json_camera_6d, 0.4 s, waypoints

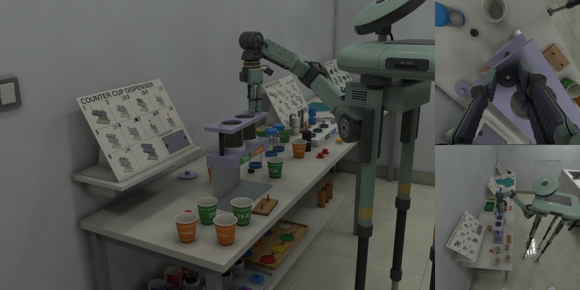R 137 -149 1680, 5 95 29, 35 26 -90, 27. Base. Camera 682, -4 -95 -29
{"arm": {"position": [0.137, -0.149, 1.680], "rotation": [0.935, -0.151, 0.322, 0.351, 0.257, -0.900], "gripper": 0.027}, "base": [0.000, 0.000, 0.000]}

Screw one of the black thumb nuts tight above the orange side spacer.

{"arm": {"position": [0.138, -0.149, 1.679], "rotation": [0.879, 0.095, -0.468, -0.475, 0.275, -0.836], "gripper": 0.010}, "base": [0.000, 0.000, 0.000]}
